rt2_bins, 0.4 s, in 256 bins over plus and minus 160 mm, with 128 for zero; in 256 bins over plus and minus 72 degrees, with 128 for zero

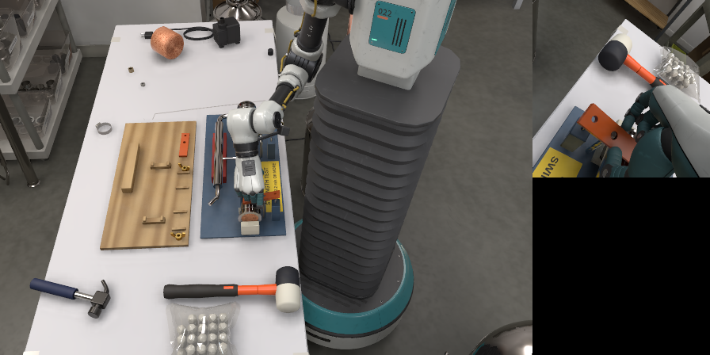R 303 -204 836, -6 9 -99, 86 51 -1, 13, tips 21 25 106, 18 62 105, 6 45 63, -10 43 56, -22 42 51. Base. Camera 1018 189 1870, -58 -30 -76, -46 89 0

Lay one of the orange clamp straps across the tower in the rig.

0 129 128 135 128 128 128 255 128 128 128 128 129 130 128 128 128 128 128 128 128 128 128 128 128 128
